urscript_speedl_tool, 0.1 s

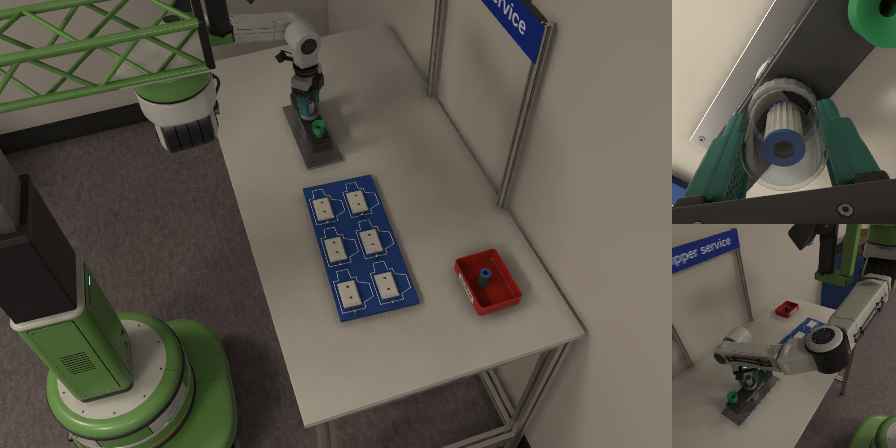R -122 1234 1403, 0 100 0, 44 0 90, 51. Base. Camera 1348, -3 79 62, 100 4 0

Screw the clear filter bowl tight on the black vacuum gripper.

speedl(in_tool([0.000, 0.000, 0.000, 0.00, -0.01, 2.24]), a=5)
rq_move(140)
set_base([0.000, 0.000, 0.00])
